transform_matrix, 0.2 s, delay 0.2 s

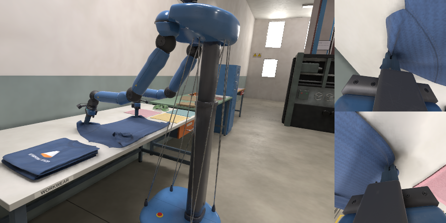R 570 -209 832, 0 0 -100, 73 -69 0, 2. L 683 243 846, 41 0 -91, -79 50 -35, 4. Base. Camera -498 1256 1266, 45 -87 -20, -88 -47 7
right matrix: 0.688 0.726 -0.001 0.570 0.726 -0.688 0.001 -0.209 0.000 -0.001 -1.000 0.832; gripper: 0.002
left matrix: -0.454 -0.793 0.407 0.683 -0.868 0.496 -0.001 0.243 -0.201 -0.354 -0.913 0.846; gripper: 0.004
base: 0.000 0.000 0.000

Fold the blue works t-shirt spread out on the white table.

right matrix: 0.585 0.811 0.026 0.564 0.811 -0.585 -0.003 -0.209 0.013 0.023 -1.000 0.843; gripper: 0.000
left matrix: -0.380 -0.821 0.427 0.669 -0.907 0.421 0.001 0.243 -0.180 -0.387 -0.904 0.881; gripper: 0.006
